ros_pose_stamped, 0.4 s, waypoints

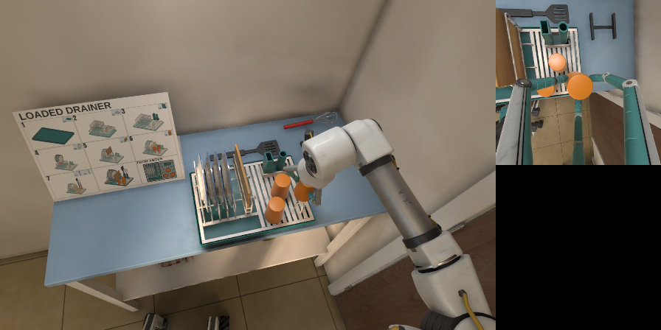R 505 -416 185, 32 -11 -94, -31 -95 0, 48, tips 0 -29 199, 27 16 199, -27 15 199. Base. Camera 100 -231 899, 54 -2 -84, 4 -100 5
pose: {position: {x: 0.5054, y: -0.4164, z: 0.1852}, orientation: {x: 0.973, y: -0.157, z: 0.167, w: 0.029}}
gripper: {position: 0.0480}
thumb: {thumb_x: 0.0000, thumb_y: -0.0294, thumb_z: 0.1988}
index: {index_x: 0.0266, index_y: 0.0159, index_z: 0.1992}
middle: {middle_x: -0.0267, middle_y: 0.0155, middle_z: 0.1993}
base: {forward: 0.0000, left: 0.0000, turn_left: 0.000}

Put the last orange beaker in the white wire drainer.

pose: {position: {x: 0.4964, y: -0.4187, z: 0.1533}, orientation: {x: 0.972, y: -0.169, z: 0.160, w: 0.032}}
gripper: {position: 0.0335}
thumb: {thumb_x: 0.0000, thumb_y: -0.0193, thumb_z: 0.1963}
index: {index_x: 0.0136, index_y: 0.0059, index_z: 0.1952}
middle: {middle_x: -0.0135, middle_y: 0.0074, middle_z: 0.1958}
base: {forward: -0.0002, left: 0.0000, turn_left: -0.001}
